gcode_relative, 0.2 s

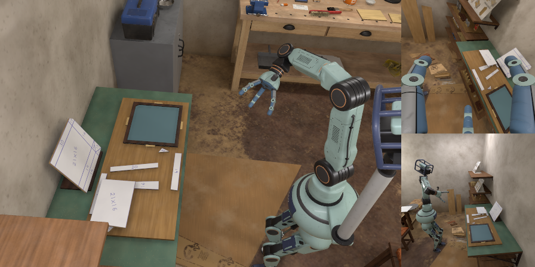R 349 -176 486, 47 68 -56, 78 -62 -9, 142, tips 0 -82 147, 71 41 147, -71 41 147. Base. Camera 514 850 1443, 3 -65 -76, -99 -12 6

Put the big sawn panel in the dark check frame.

M100 (base) 38.8 -26.1 0.5
